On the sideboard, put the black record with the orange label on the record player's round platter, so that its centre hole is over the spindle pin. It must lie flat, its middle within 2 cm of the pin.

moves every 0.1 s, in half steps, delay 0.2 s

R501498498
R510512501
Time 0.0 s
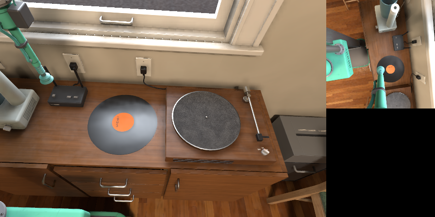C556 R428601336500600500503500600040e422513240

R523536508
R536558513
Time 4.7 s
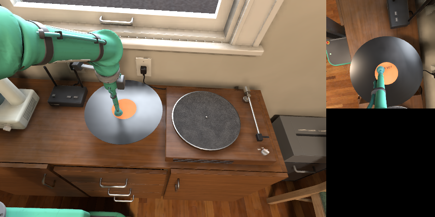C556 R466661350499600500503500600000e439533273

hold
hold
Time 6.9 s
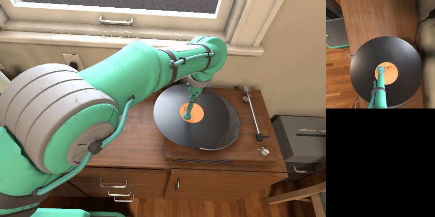C556 R536661346499600500503500600000e477557279

R534530499
R515524501
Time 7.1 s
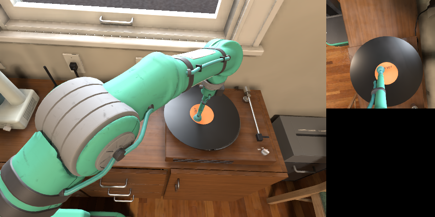C556 R543663346499600500503500600000e480560280

R504518499
R500506500
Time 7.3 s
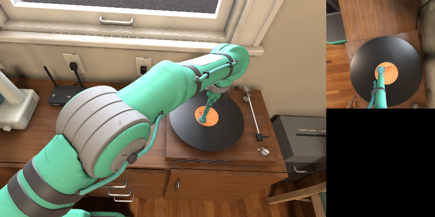C556 R547666346500600500503500600000e482564280

hold
hold
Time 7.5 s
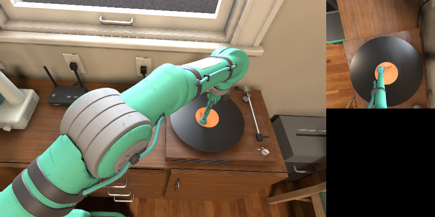C556 R548668346500600500503500600000e482565281

R497504501
R497504503
hold
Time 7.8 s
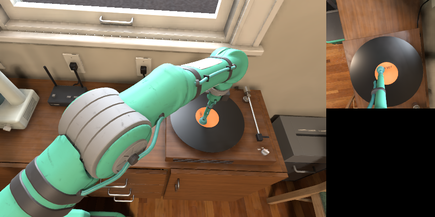C556 R548668346501600500503500600000e482565280

R498504499
R503498499
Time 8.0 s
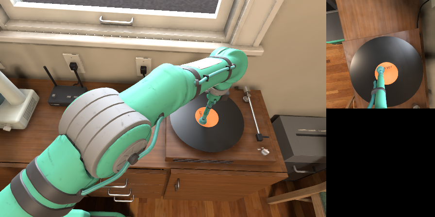C556 R547669346500600500503500600000e482565281

R504498499
R502502501
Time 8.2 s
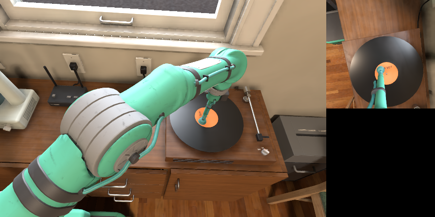C556 R547669346500600500503500600000e482565281

R500506500
hold
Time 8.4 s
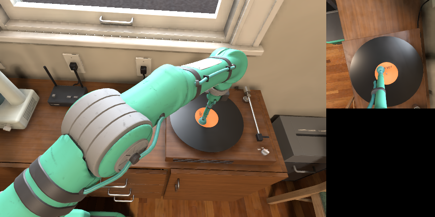C556 R548670346500600500503500600000e483566281

R501502498
hold
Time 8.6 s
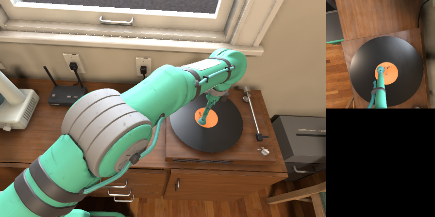C556 R547670347500600500503500600000e483566281

hold
R501502498500500500530
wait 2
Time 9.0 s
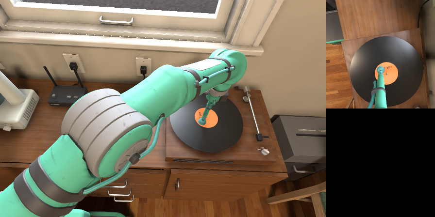C556 R547670346500600500503500600000e483566281

hold
hold
